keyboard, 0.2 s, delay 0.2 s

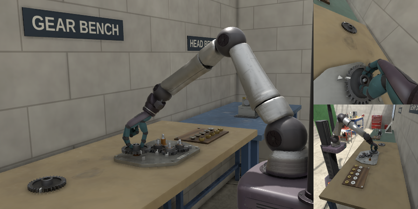R -94 335 1225, -1 100 -2, -99 -1 -11, 27, tips 15 25 124, 24 67 125, 6 67 125, -10 43 55, -22 42 51. Base. Camera 1241, 0 14 99, 100 3 0

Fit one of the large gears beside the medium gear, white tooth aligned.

> f5 x15
